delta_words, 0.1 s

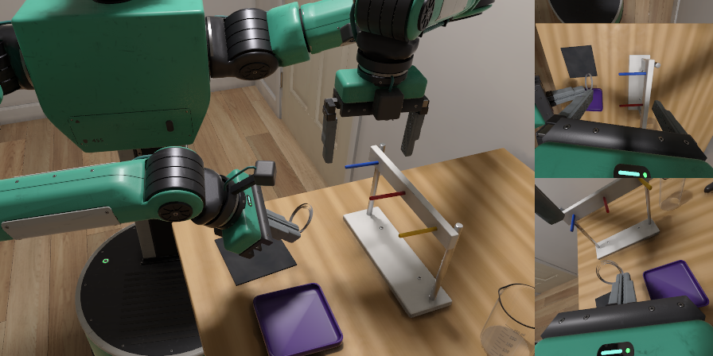R 36 496 488, 70 66 26, 18 19 -96, 1. L 150 390 553, 0 100 0, 99 0 15, 110. Camera 1403, 0 63 78, 100 0 0

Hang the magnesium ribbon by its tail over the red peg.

R right 19 up 10 near 3 tipaway 3 tipright 9 open 3 L right 0 tipaway 0
